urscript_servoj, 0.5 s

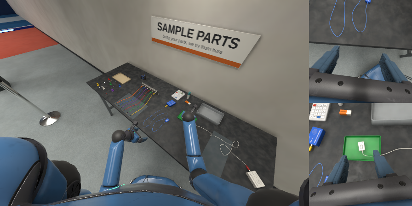R joints -7 9 98 -20 -72 -150, 616 -220 944, 59 -25 -76, -39 -92 0, 58. L joints 4 -18 125 26 -79 138, 420 143 934, 47 -39 -79, -65 -76 0, 93. Torso joints 745. Base. Camera 107 9 1667, 65 7 -76, 11 -99 0
servoj([-0.1265, 0.1572, 1.7141, -0.3459, -1.2598, -2.6140]) # right
rq_move(99) # right
servoj([0.0648, -0.3161, 2.1884, 0.4451, -1.3858, 2.4025]) # left
rq_move(2) # left
set_torso([0.745])
set_base([0.000, 0.000, 0.0000])

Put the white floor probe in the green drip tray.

servoj([-0.1368, 0.1484, 1.7423, -0.3526, -1.2881, -2.6075]) # right
rq_move(91) # right
servoj([0.0647, -0.3176, 2.1900, 0.4448, -1.3852, 2.4024]) # left
set_base([0.000, 0.000, -0.0001])
